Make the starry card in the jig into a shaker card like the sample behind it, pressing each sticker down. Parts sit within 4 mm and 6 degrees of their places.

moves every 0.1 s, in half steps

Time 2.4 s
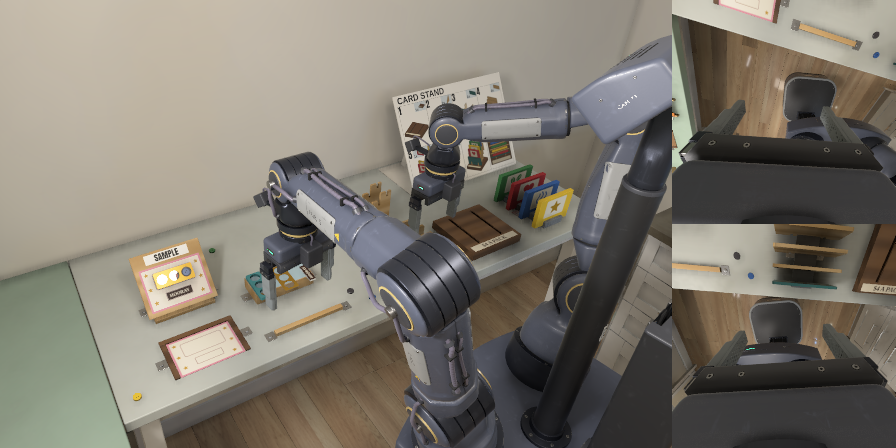C536 R557677497500600500576500565110e632603481 L489670436500600500576500565110e529605369

R501498499 L501498499
B504497500
B513491500
L503500503 B526482500
B537475500
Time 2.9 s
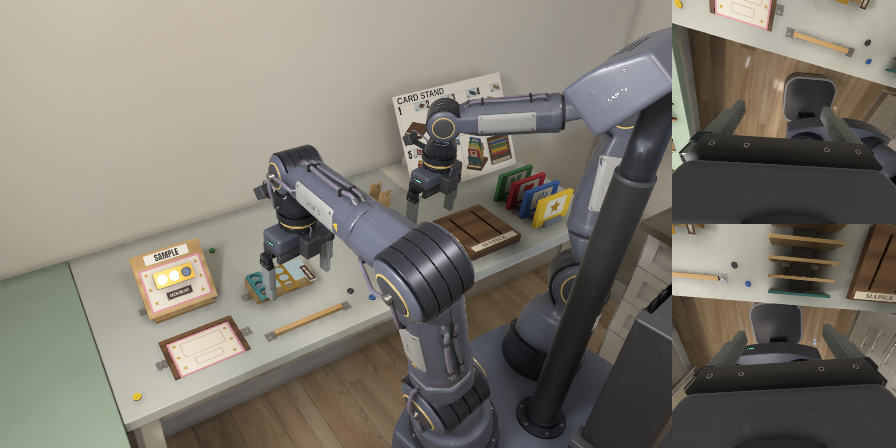C536 R556676505500600500576500565110e632603487 L488670444500600500576500565110e529604376

R502502507 B545469500
B546468500
B543470500
B538474500
B528481500
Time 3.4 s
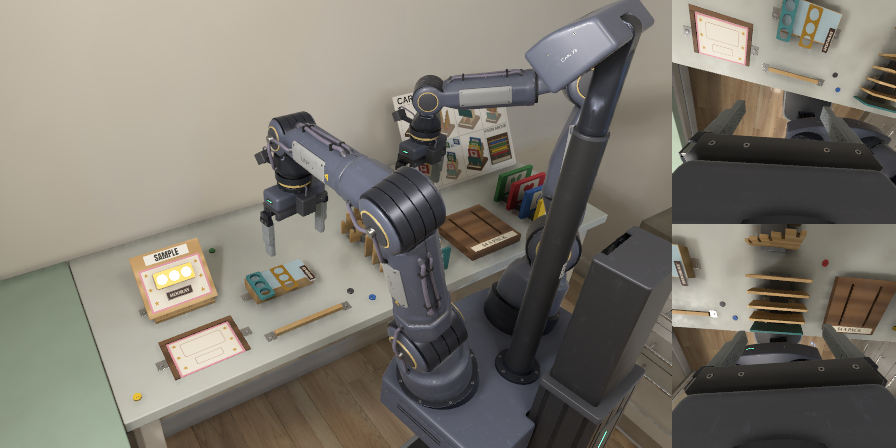C536 R553677534500600500576500565110e629603516 L485670474500600500576500565110e526605404

B516489500
hold
hold
hold
hold
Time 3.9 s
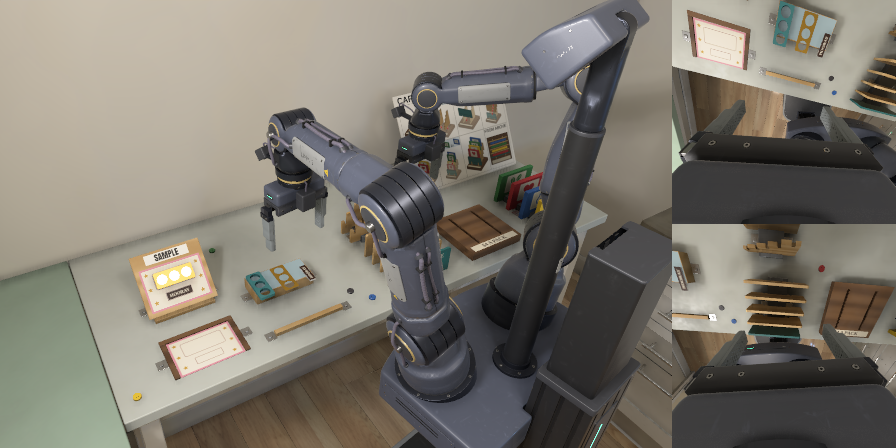C536 R553677536500600500576500565110e628603521 L485670476500600500576500565110e525605409

hold
hold
hold
R512498508 L496508504500502500460
R524500519 L486520512500502500460
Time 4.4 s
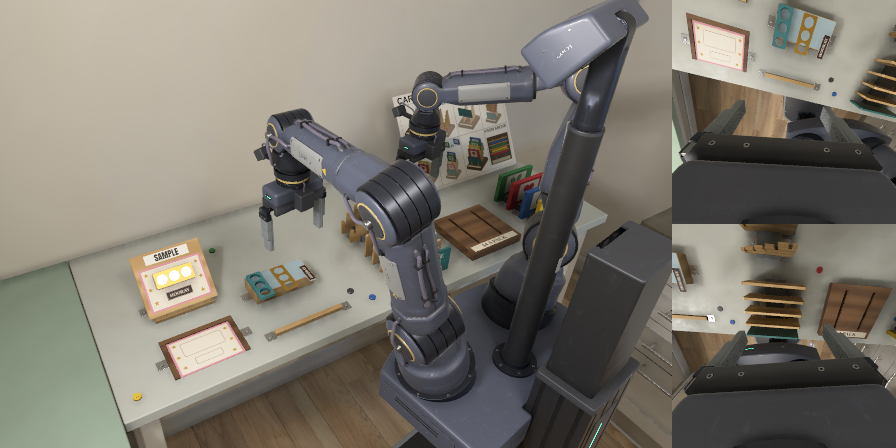C536 R554677538500600500576500565110e629603521 L484672477500600500577500564110e525604410

R543500536 L476538524500504500460
R562498550 L466552532501506501500
R573498560 L460562539501508501460
R577500561 L457566542500508500464
R577500561 L454568542500508500500
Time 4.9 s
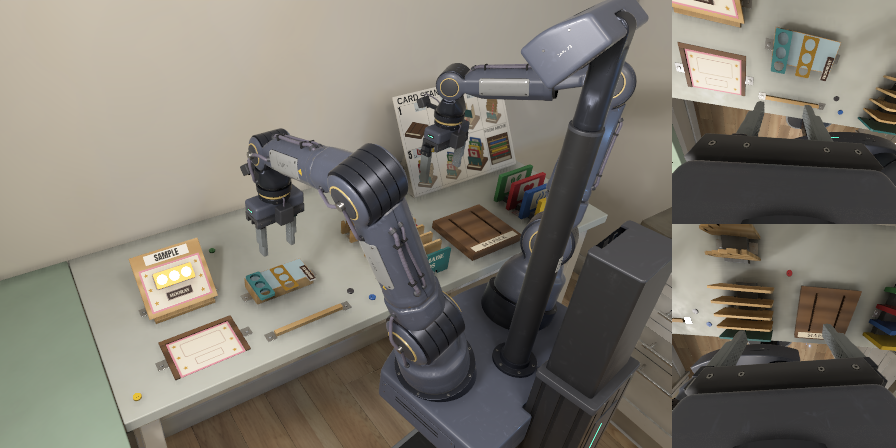C536 R572677553500600500576500565110e639604518 L473688487501600500580500559049e515605422

R577498564 L454570542501508501500
R577498564 L457574539501508501500
R577498564 L464576535501508501500
R576498562 L472574526501508501500
R577498564 L481572518501506501500
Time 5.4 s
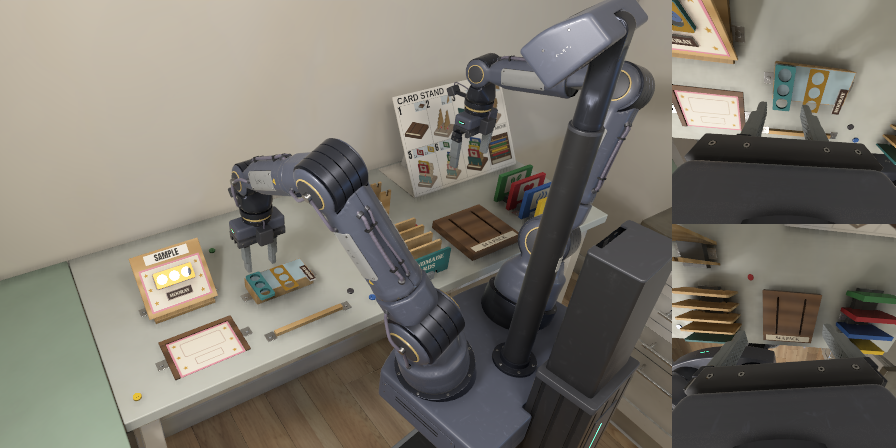C536 R592677571500600500576501565110e645604514 L463708496501600500585500553048e502612438

R573498560 L492554509501506501500
R567500554 L499536501
R549500538
R531498522 L501502499
R516498509
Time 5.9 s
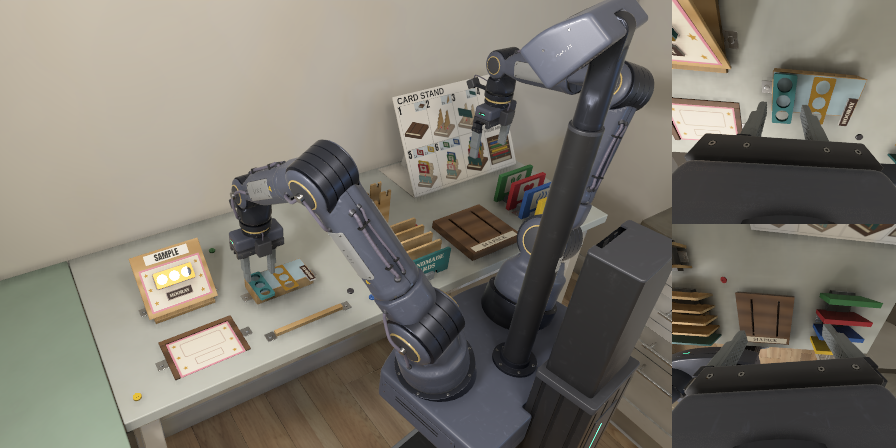C536 R606677582500600500576500565110e644604515 L462715497500600500586500551048e499614442

hold
hold
hold
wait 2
R500498497 L501498496
hold
